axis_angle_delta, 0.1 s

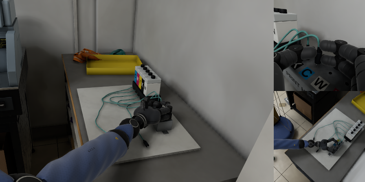R 1036 158 95, 76 64 -5, 64 -77 2, 5, tips 0 -16 159, 15 9 160, -15 13 160. Base. Camera 599 -710 620, 31 85 -44, 95 -31 7

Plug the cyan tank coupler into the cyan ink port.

position: -0.1 0.0 -0.3; gripper: 0.0; thumb: 0.0 0.8 -0.4; index: 0.0 -0.7 -0.4; middle: 0.0 -0.8 -0.3
